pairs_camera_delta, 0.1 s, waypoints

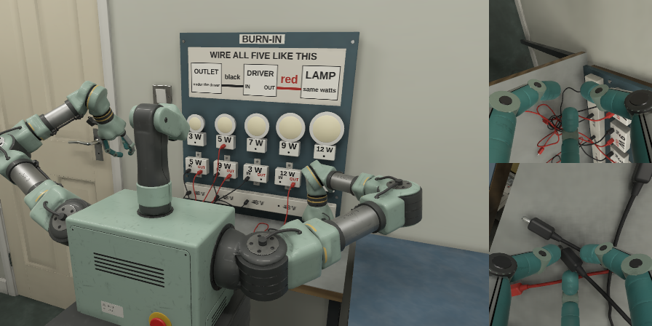R 233 267 1088, 8 97 24, -94 0 34, 23, tips 0 -20 147, 17 10 147, -17 10 147. L -419 -44 1220, 17 66 73, -8 -73 68, 24, tips 0 20 146, 17 -10 147, -17 -10 147. Base. Camera 583, 2 -96 -28

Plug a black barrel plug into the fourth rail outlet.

R: position x=+0 y=+2 z=+1 rotation rx=+0.0 ry=+0.9 rz=+0.1 grip=-10 thumb thumb_x=+0 thumb_y=+6 thumb_z=+0 index index_x=-4 index_y=-3 index_z=+0 middle middle_x=+4 middle_y=-2 middle_z=+0 | L: position x=+0 y=+0 z=+1 rotation rx=+0.5 ry=+0.0 rz=-0.1 grip=-1 thumb thumb_x=+0 thumb_y=+0 thumb_z=+1 index index_x=+0 index_y=+0 index_z=+0 middle middle_x=-1 middle_y=+0 middle_z=+0 | base forward=+0 left=+0 turn_left=-0.1
